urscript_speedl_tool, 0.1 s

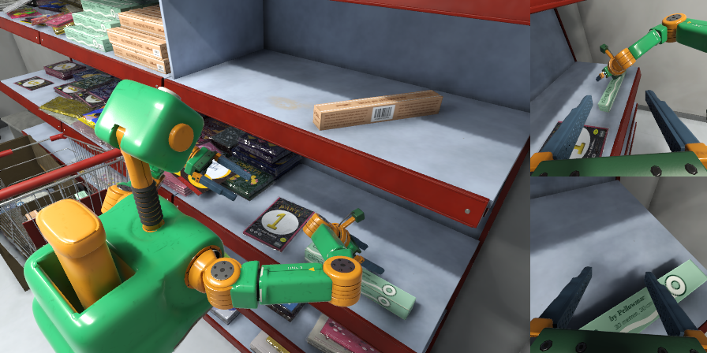R 280 756 664, 72 68 17, 25 -2 -97, 80. L -73 550 727, 86 38 -34, -37 0 -93, 80. Camera 820, -1 58 81, 100 1 0

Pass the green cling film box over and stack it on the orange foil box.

speedl(in_tool([-0.012, 0.019, -0.015, -0.45, -0.24, 0.46]), a=5) # right
rq_move(1) # right
speedl(in_tool([0.000, 0.000, 0.000, 0.00, 0.00, 0.00]), a=5) # left
rq_move(0) # left
